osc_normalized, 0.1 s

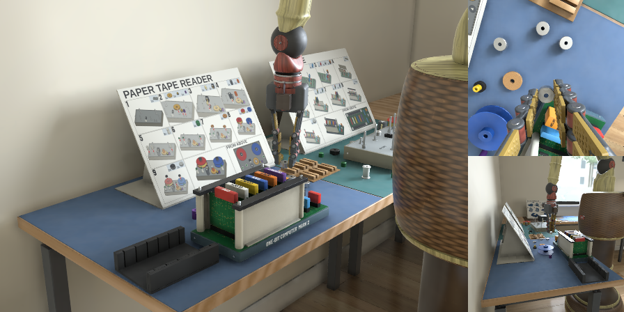R 476 30 103, 1 0 -100, -93 -36 -1, 22. Base. Camera -224 1118 538, 59 -74 -32, -79 -62 -1

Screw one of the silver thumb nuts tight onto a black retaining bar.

[-0.011, 0.067, 0.073, -0.002, 0.006, 0.230, 1.00, 0.000, 0.000, 0.000]
